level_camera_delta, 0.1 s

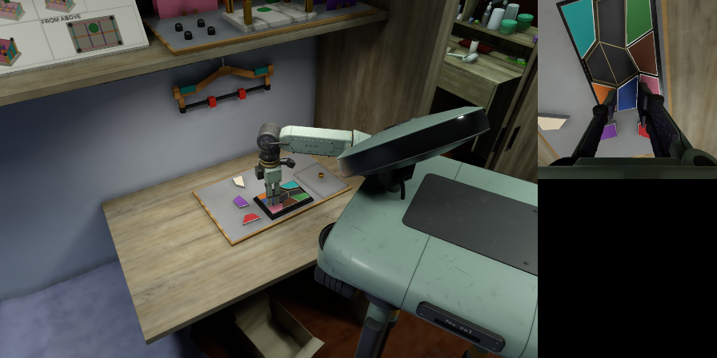R -13 890 985, 0 100 0, 33 0 -95, 32. Base. Camera 943, -1 63 77, 100 2 0

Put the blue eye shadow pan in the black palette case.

R499501499500500500495 B500500500
